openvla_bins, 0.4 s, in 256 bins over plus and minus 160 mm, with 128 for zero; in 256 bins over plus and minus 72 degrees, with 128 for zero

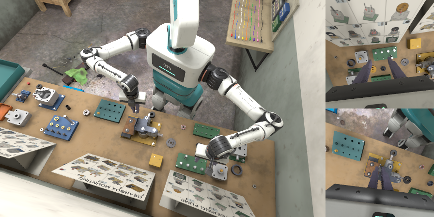R -152 10 1025, -2 47 88, 99 10 -3, 11. L 197 254 865, -2 47 88, -96 -24 11, 60. Base. Camera 1090, 2 -47 -88

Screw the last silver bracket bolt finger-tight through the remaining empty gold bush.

164 136 128 129 102 79 0 128 128 128 128 128 128 119 128 128 128
